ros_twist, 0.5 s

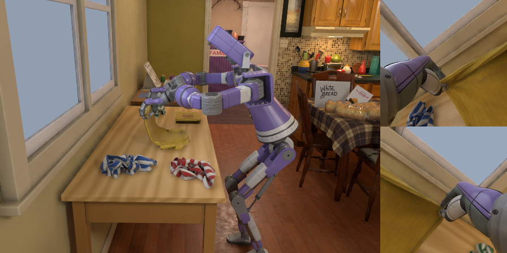R 637 -142 983, 38 0 -93, 93 0 38, 0, tips 17 42 122, 21 58 125, 4 57 125, -13 52 121. L 637 146 983, 38 0 -92, -92 0 -38, 1, tips 15 -40 123, 20 -56 125, 4 -56 125, -12 -51 122. Base. Camera 432 1790 1450, -2 -95 -30, -100 1 2

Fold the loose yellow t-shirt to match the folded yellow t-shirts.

right_twist: {linear: {x: -0.055, y: 0.005, z: 0.000}, angular: {x: 0.00, y: 0.00, z: 0.00}}
right_gripper: {position: 0.000}
right_thumb: {thumb_x: 0.000, thumb_y: 0.000, thumb_z: 0.000}
right_index: {index_x: 0.000, index_y: 0.000, index_z: 0.000}
right_middle: {middle_x: 0.000, middle_y: 0.000, middle_z: 0.000}
right_ring: {ring_x: 0.000, ring_y: 0.000, ring_z: 0.000}
left_twist: {linear: {x: -0.055, y: 0.006, z: 0.001}, angular: {x: 0.00, y: 0.00, z: 0.00}}
left_gripper: {position: 0.000}
left_thumb: {thumb_x: 0.000, thumb_y: 0.000, thumb_z: 0.000}
left_index: {index_x: 0.000, index_y: 0.000, index_z: 0.000}
left_middle: {middle_x: 0.000, middle_y: 0.000, middle_z: 0.000}
left_ring: {ring_x: 0.000, ring_y: 0.000, ring_z: 0.000}
cmd_vel: {linear: {x: 0.058, y: -0.004}, angular: {z: 0.000}}
